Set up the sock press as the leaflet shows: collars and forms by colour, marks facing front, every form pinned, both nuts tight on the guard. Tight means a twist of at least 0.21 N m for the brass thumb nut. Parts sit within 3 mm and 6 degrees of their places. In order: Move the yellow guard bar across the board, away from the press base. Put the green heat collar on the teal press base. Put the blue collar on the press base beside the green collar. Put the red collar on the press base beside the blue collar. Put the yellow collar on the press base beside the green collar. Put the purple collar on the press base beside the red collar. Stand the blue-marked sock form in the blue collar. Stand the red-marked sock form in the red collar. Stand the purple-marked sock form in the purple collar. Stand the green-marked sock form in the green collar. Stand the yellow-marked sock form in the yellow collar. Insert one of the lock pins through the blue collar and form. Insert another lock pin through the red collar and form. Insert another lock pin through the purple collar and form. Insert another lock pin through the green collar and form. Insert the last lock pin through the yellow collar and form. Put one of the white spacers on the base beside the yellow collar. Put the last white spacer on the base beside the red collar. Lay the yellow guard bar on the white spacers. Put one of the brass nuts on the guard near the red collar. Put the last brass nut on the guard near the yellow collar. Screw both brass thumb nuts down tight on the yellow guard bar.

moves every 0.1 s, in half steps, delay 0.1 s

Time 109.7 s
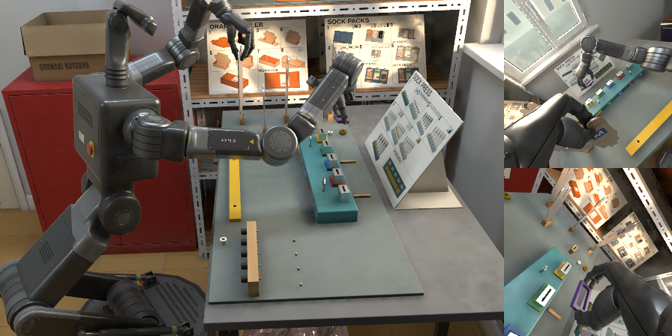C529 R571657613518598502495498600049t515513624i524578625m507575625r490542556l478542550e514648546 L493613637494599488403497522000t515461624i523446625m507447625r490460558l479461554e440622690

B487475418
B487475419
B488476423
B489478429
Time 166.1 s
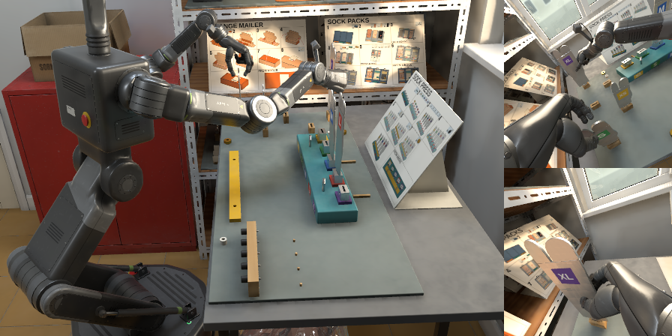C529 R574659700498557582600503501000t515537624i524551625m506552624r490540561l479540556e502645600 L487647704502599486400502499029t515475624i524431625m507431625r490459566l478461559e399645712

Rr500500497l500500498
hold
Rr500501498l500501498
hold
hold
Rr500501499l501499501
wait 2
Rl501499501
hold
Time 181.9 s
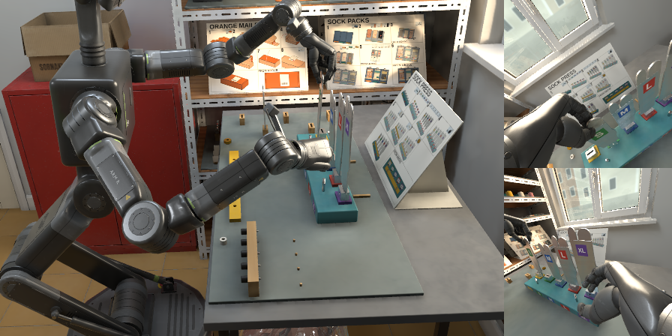C529 R531643527493568573597486522028t515525625i523569626m506568626r490540566l478539559e445651468 L553625614499599486400499507000t515460624i523446625m506447626r491459560l480461554e472620657

R361464535478468486500 L524514507500488497500
R365466533479470487500 L513512504
R372468532482474490500 L504508501499498499500
R396472525487478493500 L500504503
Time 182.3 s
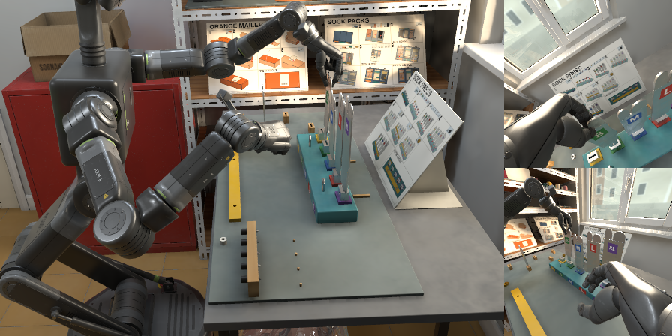C529 R505638533488579561589482542028t515525625i523569626m506568626r490540566l478539559e434645459 L558628615500599486400500500000t515460624i523446625m506447626r491459560l480461554e473619654

R422478520492484497500
R455486511494490500500
hold
R494496503500498500500
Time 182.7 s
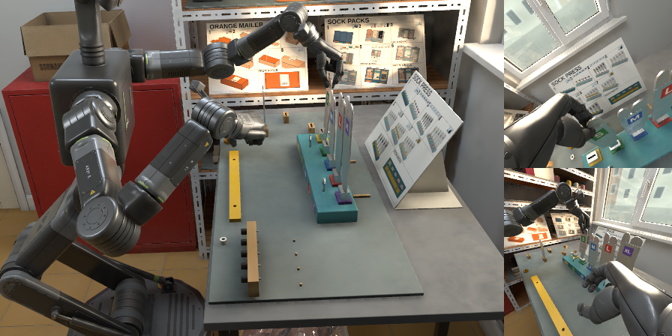C529 R492635535484582554584482551028t515525625i523569626m506568626r490540566l478539559e428641455 L558629616500599486400500499000t515460624i523446625m506447626r491459560l480461554e473620654

hold
L496496501
hold
L496498501501500499500
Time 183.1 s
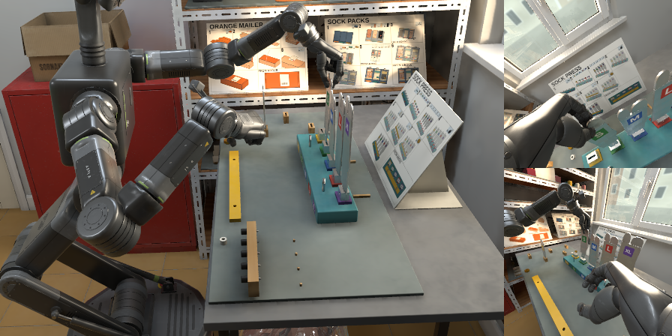C529 R492635535484582555584482551028t515525625i523569626m506568626r490540566l478539559e428640455 L558629615501599486400500499000t515460624i523446625m506447626r491459560l480461554e473620654

L496500501501500496500
L496502501
L494504503501502496500
L494504503501502496500
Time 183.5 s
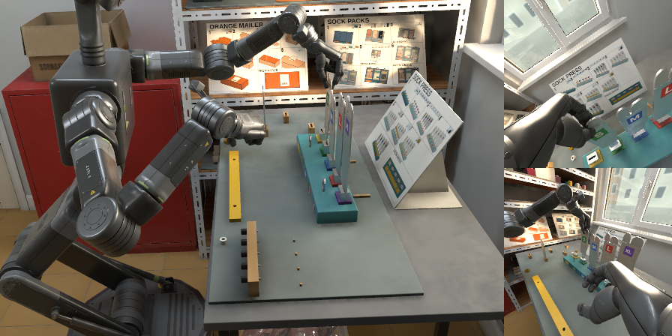C529 R492635535484582555584482551028t515525625i523569626m506568626r490540566l478539559e428641455 L558629615502599487400502499000t515460624i523446625m506447626r491459560l480461554e473621655

L494504503503502494500
hold
L496498501500500497500
hold
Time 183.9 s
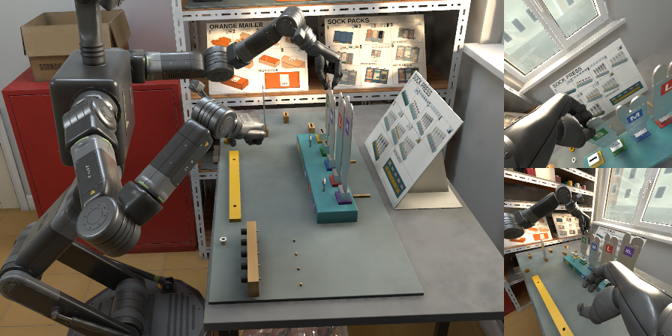C529 R492635535484582555584482551028t515525625i523569626m506568626r490540566l478539559e428641455 L558630616505599488400505501000t515460624i523446625m506447626r491459560l480461554e472623657

hold
L497498503
hold
hold
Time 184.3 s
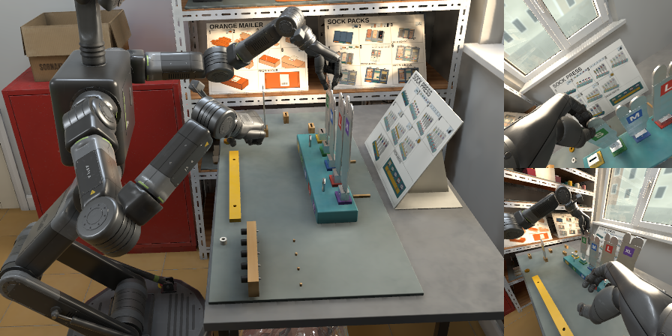C529 R492635535484582555584482551028t515525625i523569626m506568626r490540566l478539559e428641455 L558630615505599488400506500000t515460624i523446625m506447626r491459560l480461554e472624657

hold
hold
hold
hold
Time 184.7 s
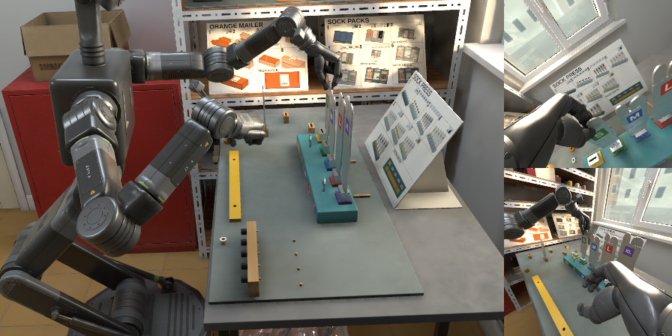C529 R492635535484582555584482551028t515525625i523569626m506568626r490540566l478539559e428641455 L558631616505599488400506500000t515460624i523446625m506447626r491459560l480461554e472624657

hold
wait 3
L499498501
L499500501501500499500
hold
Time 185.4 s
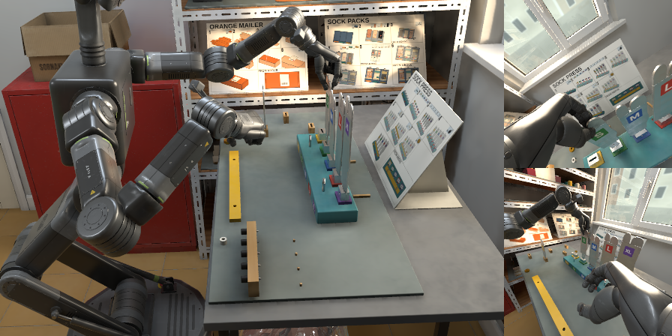C529 R492635535484582555584482551028t515525625i523569626m506568626r490540566l478539559e428641455 L558631616505599488400506500000t515460624i523446625m506447626r491459560l480461554e472624657

L497502503
L499506504
L497510503
hold
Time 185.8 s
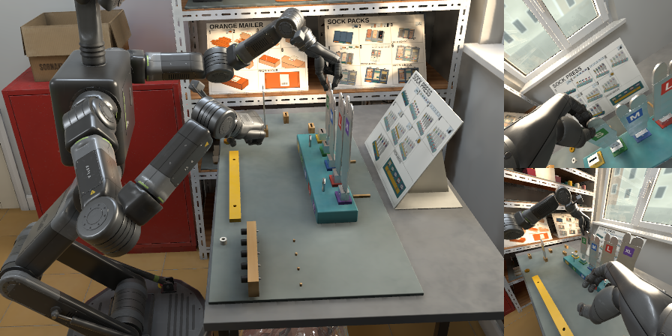C529 R492635535484582555584482551028t515525625i523569626m506568626r490540566l478539559e428641455 L558632616506599488400506501000t515460624i523446625m506447626r491459560l480461554e472624657

L499506501
hold
hold
hold
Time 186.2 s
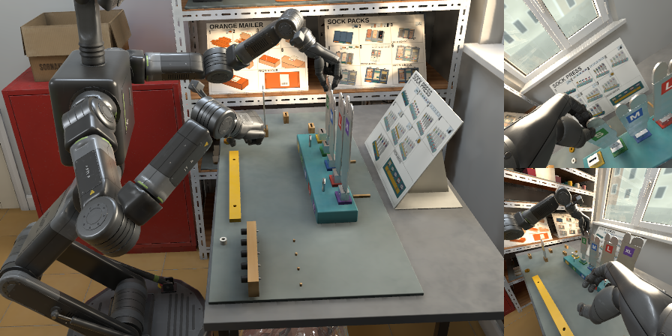C529 R492635535484582555584482551028t515525625i523569626m506568626r490540566l478539559e428641455 L558632616506599488400506501000t515460624i523446625m506447626r491459560l480461554e472625657

L497498503
L497490503500500500500
hold
L497490500
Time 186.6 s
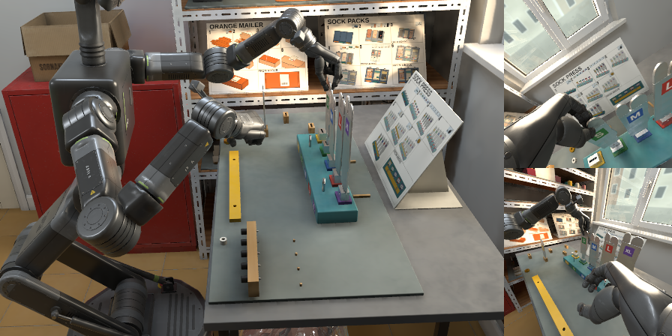C529 R492635535484582555584482551028t515525625i523569626m506568626r490540566l478539559e428641455 L558632616506599489400506500000t515460624i523446625m506447626r491459560l480461554e472624657

hold
hold
L497496503
hold
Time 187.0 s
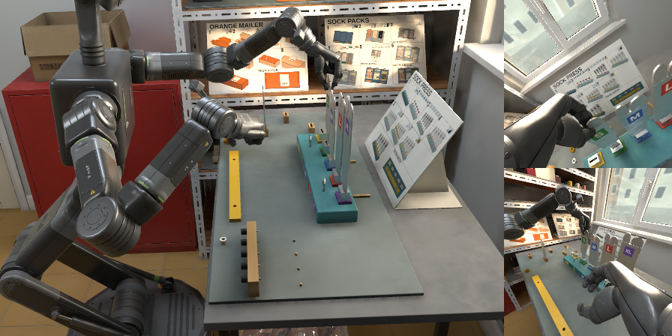C529 R492634535484582555584482551028t515525625i523569626m506568626r490540566l478539559e428641455 L558631615506599488400506501000t515460624i523446625m506447626r491459560l480461554e472624657

hold
hold
hold
hold
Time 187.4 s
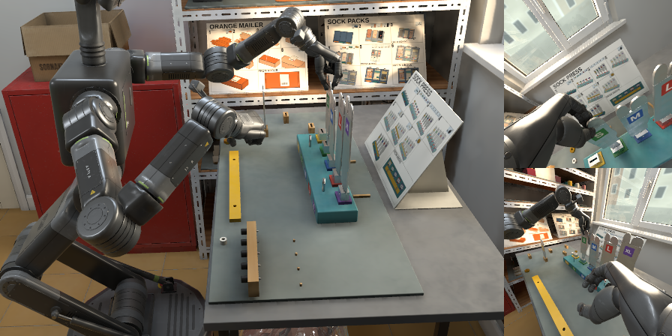C529 R492635535484582555584482551028t515525625i523569626m506568626r490540566l478539559e428641455 L558631616506599488400506501000t515460624i523446625m506447626r491459560l480461554e472624657

hold
hold
hold
hold
hold
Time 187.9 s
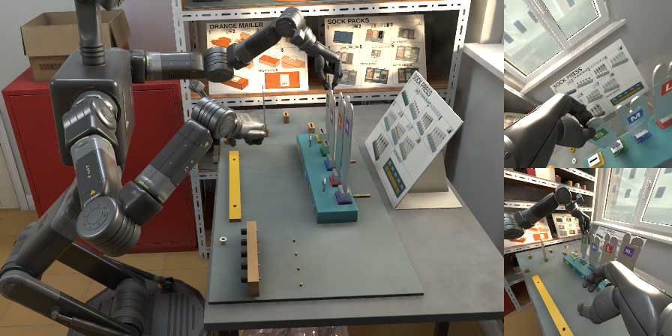C529 R492635535484582555584482551028t515525625i523569626m506568626r490540566l478539559e428641455 L558631616506599488400506501000t515460624i523446625m506447626r491459560l480461554e472624657

L496498501
hold
L494498503497502500500
hold
hold
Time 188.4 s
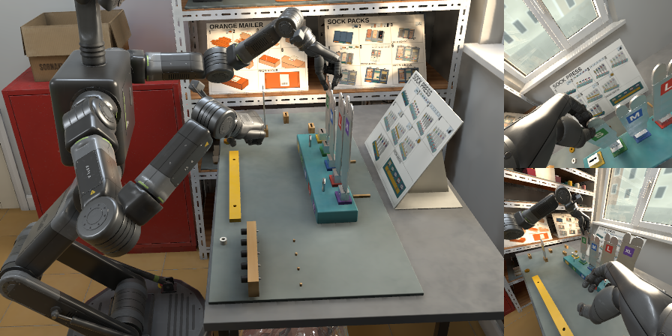C529 R492635535484582555584482551028t515525625i523569626m506568626r490540566l478539559e428641455 L558631616506599488400506501000t515460624i523446625m506447626r491459560l480461554e472624657

hold
L497496503
hold
hold
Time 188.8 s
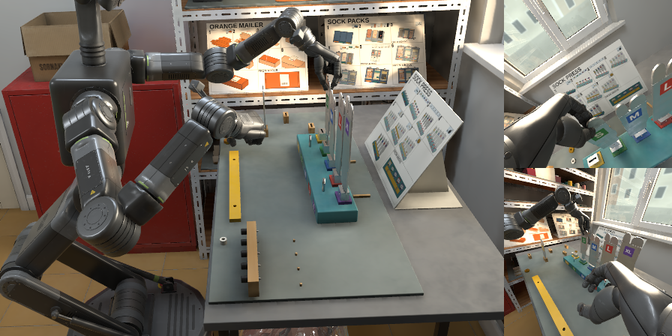C529 R492635535484582555584482551028t515525625i523569626m506568626r490540566l478539559e428641455 L557631616506599487400506501000t515460624i523446625m506447626r491459560l480461554e472625658

hold
hold
hold
hold
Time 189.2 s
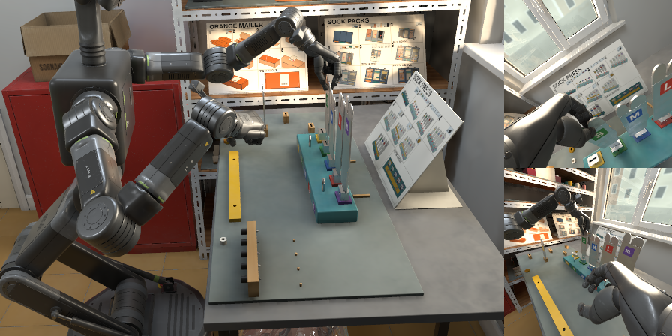C529 R492635535484582555584482551028t515525625i523569626m506568626r490540566l478539559e428641455 L557631616506599487400506501000t515460624i523446625m506447626r491459560l480461554e472625658

hold
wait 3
L499498501
L499500501499500501500
L500500500
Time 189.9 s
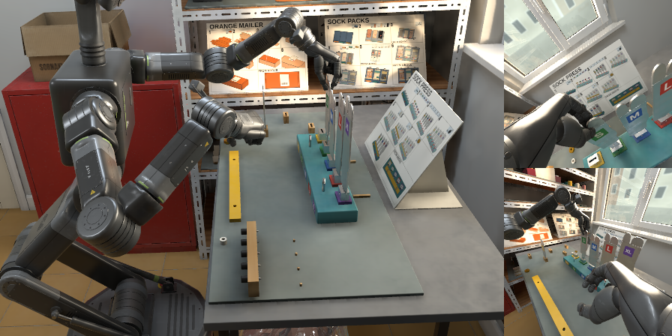C529 R492635535484582555584482551028t515525625i523569626m506568626r490540566l478539559e428641455 L558631616506599487400506501000t515460624i523446625m506447626r491459560l480461554e472625658

L499502501
L499504501
L497508503
hold
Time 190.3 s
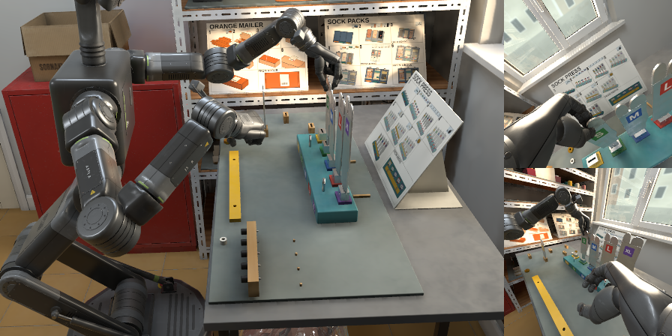C529 R492635535484582555584482551028t515525625i523569626m506568626r490540566l478539559e428641455 L558632616505599487400506501000t515460624i523446625m506447626r491459560l480461554e472625657

hold
hold
L499498501
L497490503
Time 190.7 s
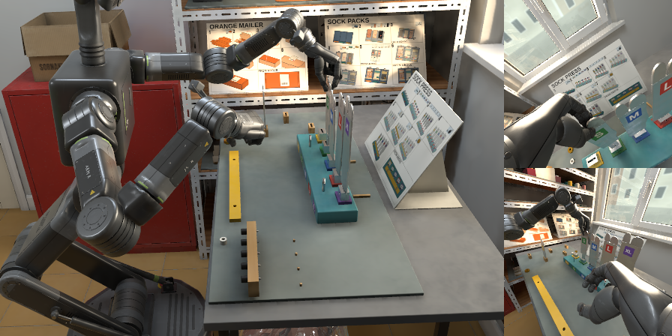C529 R492635535484582555584482551028t515525625i523569626m506568626r490540566l478539559e428641455 L558632616506599487400506501000t515460624i523446625m506447626r491459560l480461554e472625657

hold
L496490501
hold
hold
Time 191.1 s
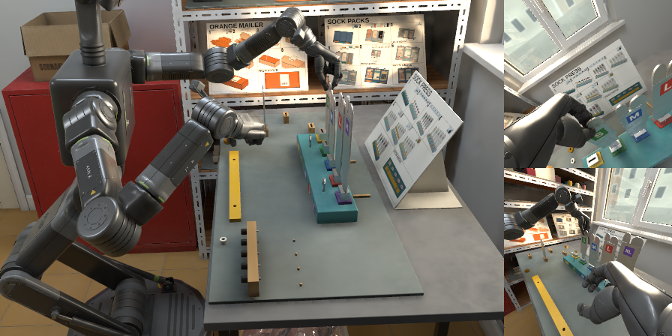C529 R492635535484582555584482551028t515525625i523569626m506568626r490540566l478539559e428641455 L558631616505599487400505501000t515460624i523446625m506447626r491459560l480461554e472624657

hold
hold
hold
hold
